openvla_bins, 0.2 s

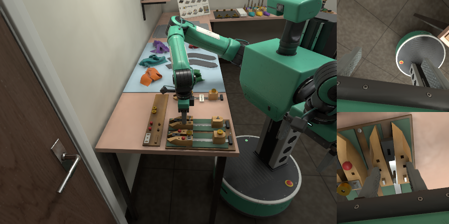R 76 25 933, 8 78 62, 10 -63 77, 47. L 353 102 526, 7 77 63, -37 -56 74, 110. Base. Camera 1492, -7 -78 -63

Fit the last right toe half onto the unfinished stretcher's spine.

129 128 127 129 128 128 195 128 128 128 128 128 128 255 128 128 128
